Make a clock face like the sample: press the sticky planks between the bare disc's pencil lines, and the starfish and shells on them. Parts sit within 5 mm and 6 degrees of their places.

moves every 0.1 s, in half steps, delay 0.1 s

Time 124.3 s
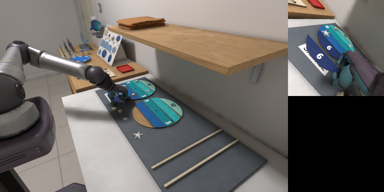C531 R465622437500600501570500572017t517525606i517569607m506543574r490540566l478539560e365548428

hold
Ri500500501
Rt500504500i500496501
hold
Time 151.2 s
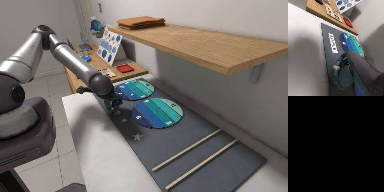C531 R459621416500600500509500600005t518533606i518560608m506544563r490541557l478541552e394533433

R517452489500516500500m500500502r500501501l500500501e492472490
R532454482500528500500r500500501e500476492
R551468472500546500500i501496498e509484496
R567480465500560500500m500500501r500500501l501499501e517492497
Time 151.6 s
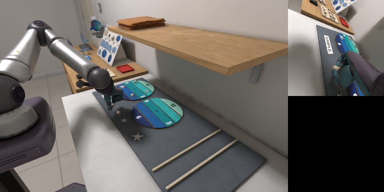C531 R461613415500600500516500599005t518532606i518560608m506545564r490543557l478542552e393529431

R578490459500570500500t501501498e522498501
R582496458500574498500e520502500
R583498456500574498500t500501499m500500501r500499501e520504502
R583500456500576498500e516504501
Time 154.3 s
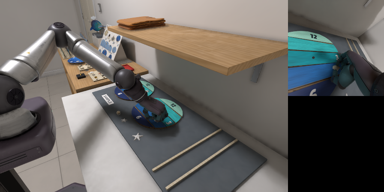C531 R511618390500600500599500485005t518532606i518560608m506545566r490541559l479541553e413531431

R500514498
R500508498i500497499
Rt500501500i500499500
Rt500499500i500501500
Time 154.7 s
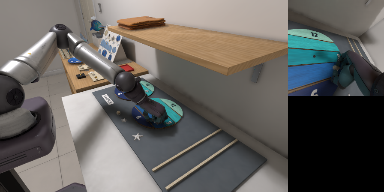C531 R511620390500600500599500485005t518532606i518560608m506545566r490541559l479541553e414533432

Rt500496500i500503500
Rt500494500i500505500
Rt499491500i499510499m500499504r500500502l500499502
R498500498t499495500i499508499m500499505r500500503l501498503
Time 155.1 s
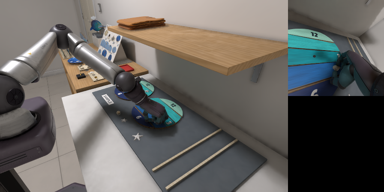C531 R511621390500600500599500485013t518527606i518564608m506545566r490541559l479540553e414533432

Ri499504500m500500505r500500504l501498503
Rm500500504l501499502
Rm500500503r500500502l500500502
Rr500500502
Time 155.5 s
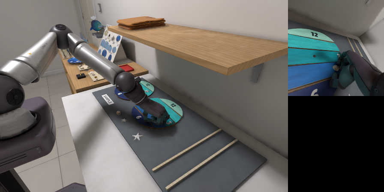C531 R511621390500600500599500485019t517523606i517570608m506544573r490541563l479538557e414533432

Rl500500501
Rl500500501
Rr500499501
Rl500501501
R500496498r500499501
R500488498
R500482498
R498476498e492490498
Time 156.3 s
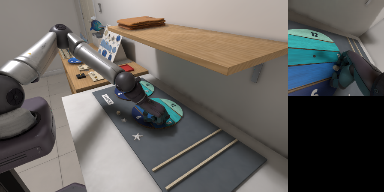C531 R511620390500600500599500485019t517523606i517570608m506544574r490540566l478539559e414533431

R498480498t500502500i500498500e492492500
R498484500t500505499i501495498m500500499r500500498l500500499
Rt500502499i500498499m500500501r500501500l501500500
Rt500506498i501495498m500500498r500501498l501500499
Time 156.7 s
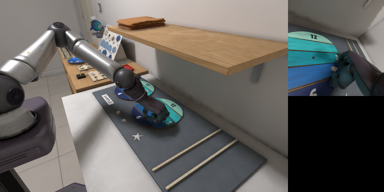C531 R511617390500600500599500485016t517525606i517568607m506544574r490540566l478539559e413531431

R498498498t500499500i500499500m500500501r500500501l500500501
Rt500503499i500496499m500500498r500500498l500500498
Rt500502502i500497502m500500501r500500501l500500501
Rr500500501
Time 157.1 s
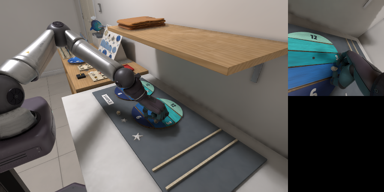C531 R511617391500600500599500485010t517529605i518564606m506544573r490540564l479539558e413531431

Rt500503501i500496501
Rt501503500i501495500
Rt501503500i501495500
Rt500503500
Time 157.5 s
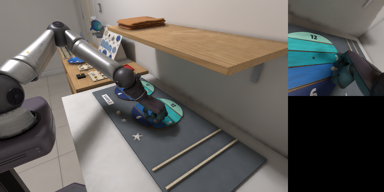C531 R511617390500600500599500485004t518532607i518559608m506543574r490540566l479539560e412531431

Rt500503500i500498500
Rt500503500
Rt500503500
Rt500502498i500496498l500500499
Rt500501500i500499500l500499500
R498500498t500502498i501497498r500500499l500500499
R498504498t500500501i500502501r500500501l500500501
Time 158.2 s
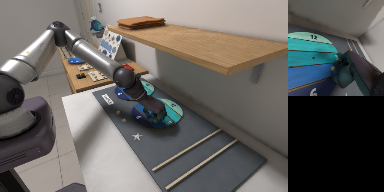C531 R511617390500600500599500485000t518537606i519555607m506544574r490540566l479539559e413531431

R498510498r500500501
R500514498
R500518498
R498518498
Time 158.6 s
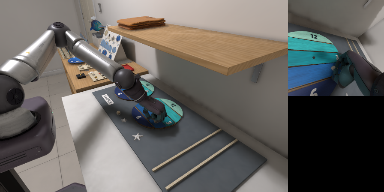C531 R511618390500600500599500485000t518537606i519555607m506544574r490540567l478539560e413531431

R498520498l500500499
Rt500501500i500500501r500500499
Rt500505498i500496499m500500498r500500497l501500498
Rt501509497i501493498m500500497l501500497
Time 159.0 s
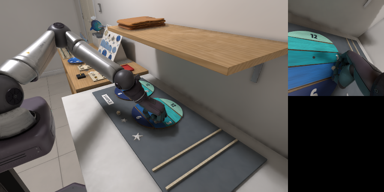C531 R511618390501600501599499485000t518537605i519555605m506544574r490540566l478539560e413532431

Rt501511496i501492497m500500497r500500497
Rm500500497r500500497l501500497
Ri501496500m500500497r500500497
Rt501507499m500500497r500500497l500501498
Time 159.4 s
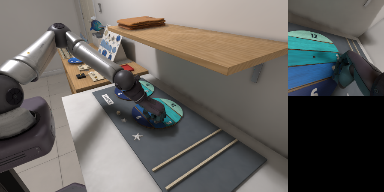C531 R511618390501600501599499485000t517540603i520551603m507544570r490540562l479539556e413532431

Rm500500497r500500497l500500498
R500512500t501506499i500497500m500500497l500500498
R500504500t501505499m500500497r500501497l500501498
R498494500i499498501m500500497
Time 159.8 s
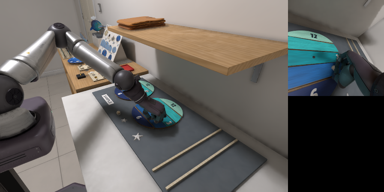C531 R511618390501600501599499485000t518540603i521551604m507544566r491540559l479539553e413532431

R496480499t501504500m500501498l500501499
R483468503498498500500t501503500i500499501e472480498
R462460506t500496502i499507501m500500502r500499502l500500502e449472497
R432464512t499486502i498515502m500499507r500499506l500499504e423470496
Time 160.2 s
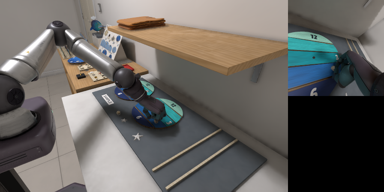C531 R510616391500600500599500485000t518540605i520552606m507545563r491541557l479541552e412529431

R402476518500496500500t499484502i497517502m500500506r500499505l500498507e397468493
R380492524i498512501m500500506e376474488
R368504525500494500500t500494500m500500505r500500502e363478479
R370512524r500500502e365486471
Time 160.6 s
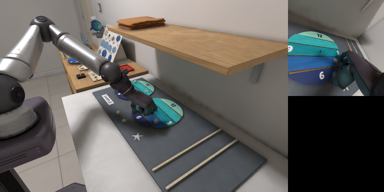C531 R496611394501600500599499487016t517526607i517569608m507544570r491540563l478539558e395524430

R385516521500496502500e380490468
R411516516502496502500r499500502e408494472
R443514510e443496480
R469512504
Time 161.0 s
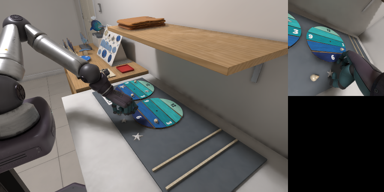C531 R476614398501600500599499490019t517523606i517571608m507544574r490540565l478539559e374522425

hold
hold
hold
hold
hold
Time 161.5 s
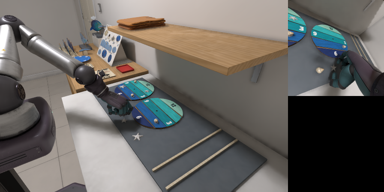C531 R472615399500600500600500490019t517523606i517571608m507544574r490540566l478539559e370522424

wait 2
R505508497
R509518496498498500500
R513528495
R515532495500496500500
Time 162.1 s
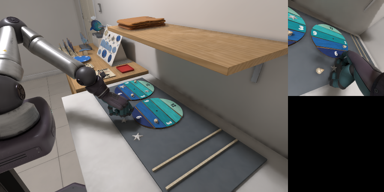C531 R473617399500600500600500491019t517523606i517571608m507544574r490540566l478539559e371524425

R511530496
R507524497
R500520498
R498516498
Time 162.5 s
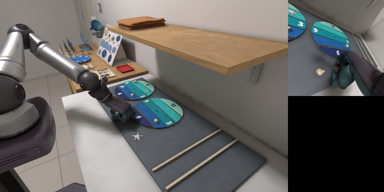C531 R474622398500600500600500492019t517523606i517571608m507544574r490540566l478539559e374531429

R498514498e495524505
R498512498
hold
hold
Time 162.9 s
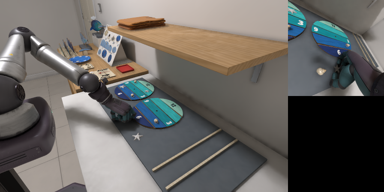C531 R474623398500600500600500492019t517523606i517571607m507544574r490540566l478539559e374534429

hold
Ri500500502
R498508498t500504501i500496502
Ri500496501
Ri500496501
R498508500t500503501i500496501
Ri500496501
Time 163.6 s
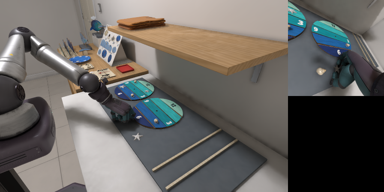C531 R474623398500600500600500492015t517525606i517567607m507544574r490540566l478539559e374534429

Rt500503501i500496501
Rt500502499i500497499r500501500
Rt500507497i501493497m500500497r500501498l501501498
Rt501511496i502490496r500500497
R500504498m500500497r500500497l501501497
R500500498t501511496i502488496m500500497r500500497
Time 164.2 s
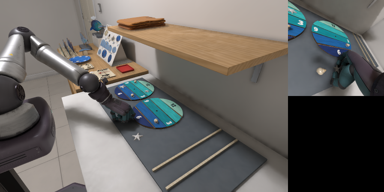C531 R474623398500600500600500492014t517526606i518566607m507544571r490540563l479540557e374534429

R500498500m500500497r500500497l501500498
R500496500m500500497r500500497l500500498
hold
Rm500500497r500501497l500500498
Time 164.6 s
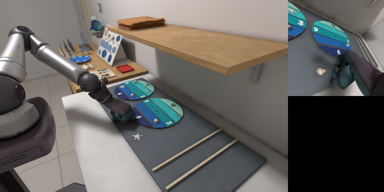C531 R474623398500600500600500492014t517526607i517566608m507544568r490540560l479540555e374533429

hold
R500496498i502488494m500500497r500501498l500501498
R501492496
R499490496
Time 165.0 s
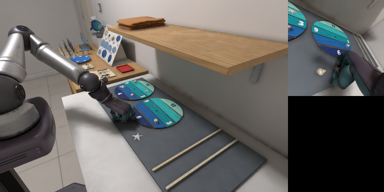C531 R474622399500600500600500492014t517526607i517566608m507544564r490541557l478541552e374532429

R499486496m500501499r500501499l500501499
R498482498
R500478500
R500478498r500501499
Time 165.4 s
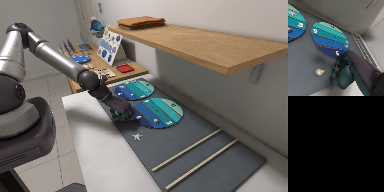C531 R474620398500600500600500492014t517526607i517566608m507545563r490542556l478542551e374530428

R500484498
hold
hold
hold
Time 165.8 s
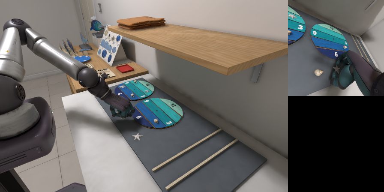C531 R474618398500600500600500492014t517526607i517566608m507545563r490543556l478542551e374526427

R498494498e494500499
R500488498
R502478498
R511474498
R533470501500502500500
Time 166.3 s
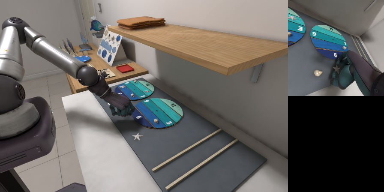C531 R475615399500600500600500492014t517526607i517566608m507545563r490543556l478542551e374525426

R559472502e551484509
R595480506500504500500e586500520
R625488508500504500500e613516528
R645494510500504500500e632526526
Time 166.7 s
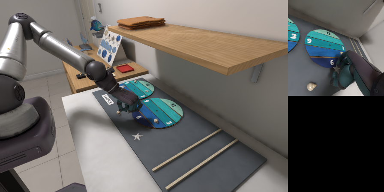C531 R486611399500600500600500491014t517526607i517566608m507545563r490543556l478542551e381521427

R653500510500504500500e637534521
R656506508500506498500e636542513
R652512508500506498500e630548505
R635516508e615550498
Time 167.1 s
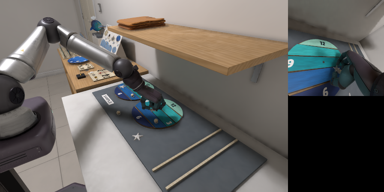C531 R512611401500600499599500488014t517526607i517566608m507545563r490543556l478542551e405526431

R611518507502504498500
R577516504
R544512503
R520506502
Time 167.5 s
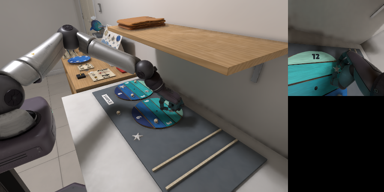C531 R530614403500600500599500486014t517526607i517566608m507545563r490543556l478542551e422534430

R506502499500500500500
hold
hold
hold
hold
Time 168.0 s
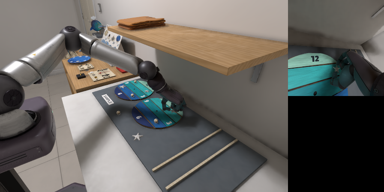C531 R532615403500600500599500485014t517526607i517566608m507545563r490543556l478542551e425535429

hold
R500506498
R503512497
R503520495
R505524495
R503522497
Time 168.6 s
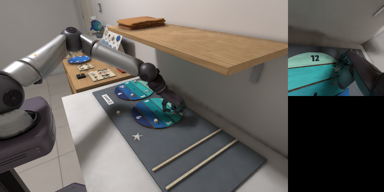C531 R532617402500600500599500485014t517526607i517566608m507545563r490543556l478542551e425536429

R502518498
R500512498
R498508498t501509497i502491496
R498504498t500503499i501497499
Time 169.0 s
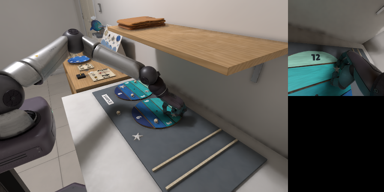C531 R533621402500600500599500485014t517526607i517566608m507545563r490543556l478542551e427538429

Rt500499500i500501500
Rt499496501i499503500
Rt499495501i499504500
Rt499496500
hold
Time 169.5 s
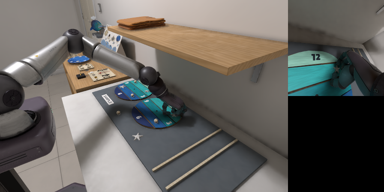C531 R533621402500600500599500485018t517524607i517568608m507545563r490543556l478542551e427538429

Rt500498500i500502501
hold
hold
R498498498i499502501
Ri499503501
hold
Rt500501500
hold
R500500498
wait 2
R500494498t500499500i499503501m500499503r500499502l500499501
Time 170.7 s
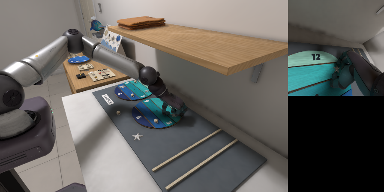C531 R533621402500600500599500485021t516522607i517571608m507545563r490543556l478542551e427538429

R498488498t500501500i499501501m500499505r500498503l500500503
R499486494
R498488489i500498499m500500505r500498503l500500503
Rm500500505r500498503l501498504
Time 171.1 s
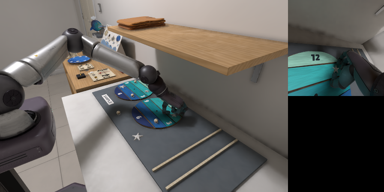C531 R533619402500600500599500485020t517523607i516572609m507544568r490541559l478542554e426537429

Rm500500505r500500505l501499503
hold
Rt501505500i501494500m499500502r500501504l501499503
Rt501511500i502488500
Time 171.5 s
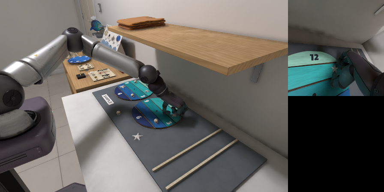C531 R533619401500600500599500485019t517523607i517571608m507544573r490540564l479540557e427537429

Rt501508500i501494500m500500501
Rt500501498i500498498m500500499l500500499
Rt500497500i500497500m500500501l499500500
Rt500498500i500498500m500500501l500499500
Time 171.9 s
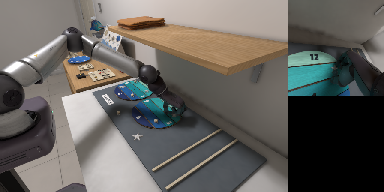C531 R533619401500600500599500485008t517531606i518563607m506544574r490540566l479539559e427537429

Rt500502498i501493498m500500498r500500498l500500499
Rt500504500i500498500m500501500r499500500l501500500
Rt500504501r500500501
Rt500503499i500498499m500500501r500500501
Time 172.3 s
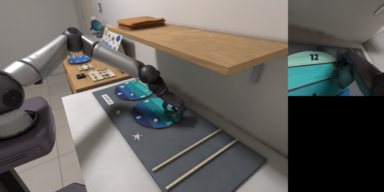C531 R533619401500600500599500485004t517532606i518558607m506544573r490540565l479539559e427537429

Rt500502500i500501500
Rt500502499i500497499r500500499
Rt500500501i500501501r499500500
R498502498r500500501
R498508498r500500501
R498514498
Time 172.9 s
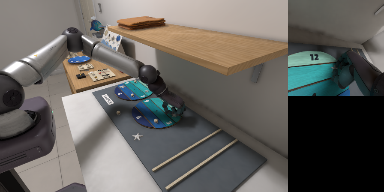C531 R533619401500600500599500485001t517535606i519559608m506544574r490540566l479539559e427537429

R500516498
R500514498
R500516498
R498516498500500500500i499501501
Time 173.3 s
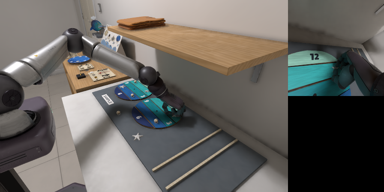C531 R533620401500600500599500485001t517535605i519558607m506544574r490540566l479539559e427537429

Ri499502502
Rt500499503
Ri499502503
hold
Ri499503503
R498510498t501499504
R498502498i499503504
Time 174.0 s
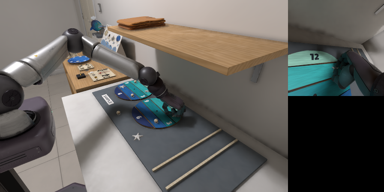C531 R533620401501600500599499485000t517535605i518558607m506544574r490540566l479539559e427538429

R497488497t501498504
R494472499i499503503
R484460499500492500500t500486503i498516501
R467450501500482500500t499488500i498513498
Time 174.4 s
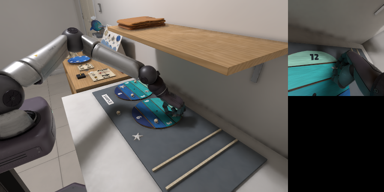C531 R533619401500600500599500485003t518534608i518560610m506544574r490540566l479539559e426536429

R445458501500470500500i499507498e462442494
R423470504500456500500t499498498i500499498e457440493
R407486507500446500500t499500498e452448494
R396494507500440500500t500500498e452460496
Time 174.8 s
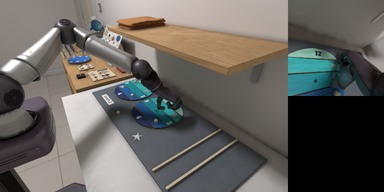C531 R525612402500600500600500501020t517523608i517572608m506544574r490540566l479539559e421527428

R394498506500438500500e451474500
R392498506500438500500e455482499
R392500508500438500500e460482498
R392500508500438500500e462484498
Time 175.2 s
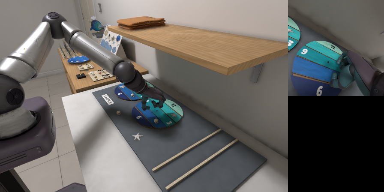C531 R507611404501600500593499535019t517523606i517570608m506544574r490540566l479539559e412522428

R392500508500436500500e468486497
R392500508500436502500e470488498
R392504508500436502500e472490498
R392510506500438502500e476494499
